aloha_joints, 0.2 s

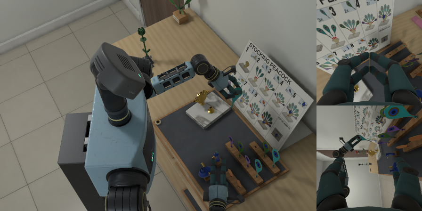R joints 1 28 -47 95 111 -38 76, 327 61 216, 11 97 -20, 4 -21 -98, 112, tips 19 -66 131, 19 66 131, -19 66 131, -19 -66 131. L joints -22 18 30 113 43 -65 68, 419 432 229, 62 -6 -78, -3 -100 6, 0, tips 19 6 130, 19 -6 131, -19 -6 130, -19 6 130. Torso joints 929. Base. Camera 310 -729 1669, -12 61 -78, 99 2 -14
[-0.379, 0.310, 0.531, 1.974, 0.752, -1.142, 1.191, 0.00, 0.019, 0.006, 0.130, 0.019, -0.006, 0.131, -0.019, -0.006, 0.130, -0.019, 0.006, 0.130, 0.010, 0.496, -0.816, 1.655, 1.936, -0.662, 1.330, 1.00, 0.019, -0.066, 0.131, 0.019, 0.066, 0.131, -0.019, 0.066, 0.131, -0.019, -0.066, 0.131, 0.929, 0.000, 0.000, 0.000]

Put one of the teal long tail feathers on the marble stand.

[-0.394, 0.282, 0.610, 2.007, 0.647, -1.200, 1.350, 0.00, 0.019, -0.004, 0.126, 0.019, 0.008, 0.123, -0.019, 0.008, 0.123, -0.019, -0.008, 0.123, 0.010, 0.497, -0.817, 1.656, 1.935, -0.661, 1.332, 1.00, 0.019, -0.066, 0.131, 0.019, 0.066, 0.131, -0.019, 0.066, 0.131, -0.019, -0.066, 0.131, 0.929, 0.000, 0.000, 0.000]
